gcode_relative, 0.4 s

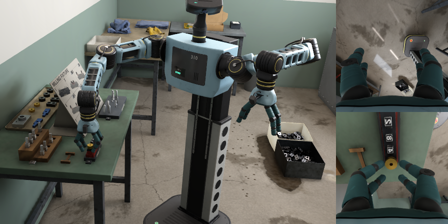R 577 -146 70, 0 0 -100, -57 82 0, 30, tips 18 -23 131, 19 23 131, -19 22 131, -19 -23 131. L 329 473 317, 0 0 -100, 0 -100 0, 112, tips 19 66 131, 19 -66 131, -19 -66 131, -19 66 131. Base. Camera 1428 949 867, -71 -57 -41, -64 76 5

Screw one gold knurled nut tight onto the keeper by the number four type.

T1 G91 G1 X-10.2 Y5.4 Z-0.2 A0.0 B-0.2 C36.8 S29.5
